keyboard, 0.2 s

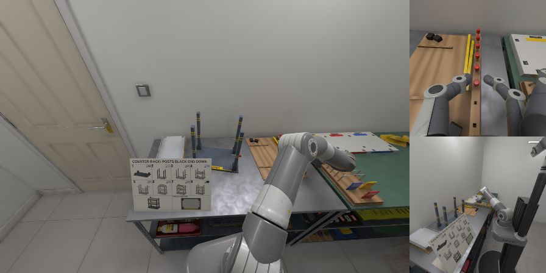R 662 699 668, -4 62 79, 100 0 6, 24, tips 0 -25 176, 30 125 157, 0 23 178, -30 125 157. Base. Camera 806, 0 64 77, 100 0 0

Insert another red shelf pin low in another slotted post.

> a3 f13 w3
